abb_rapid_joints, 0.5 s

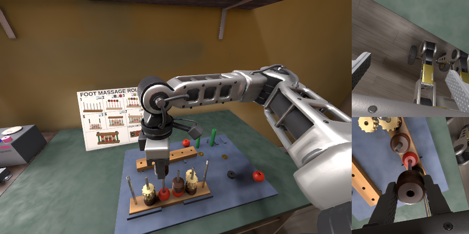R joints 101 41 -90 123 -79 91 17, 342 -119 921, 0 0 -100, -90 43 0, 38. L joints 110 74 -77 129 -64 111 -119, 289 281 1016, 0 0 -100, 0 -100 0, 110. Torso joints 320. Base. Camera 119 -43 1217, 76 -41 -51, -48 -88 0
T_ROB_R: MoveAbsJ [101.2,41.0,-90.3,123.0,-79.1,91.1,17.3], vmax, fine, tool0;
T_ROB_R: g_MoveTo 37.6;
T_ROB_L: MoveAbsJ [110.3,74.0,-76.8,128.9,-63.7,111.0,-119.5], vmax, fine, tool0;
T_ROB_L: g_MoveTo 110.0;
Set_torso [320.0];
Set_base [0.0,0.0,0.0];

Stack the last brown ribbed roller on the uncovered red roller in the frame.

T_ROB_R: MoveAbsJ [94.3,41.4,-95.2,124.4,-88.6,86.1,17.9], vmax, fine, tool0;
T_ROB_R: g_MoveTo 29.6;
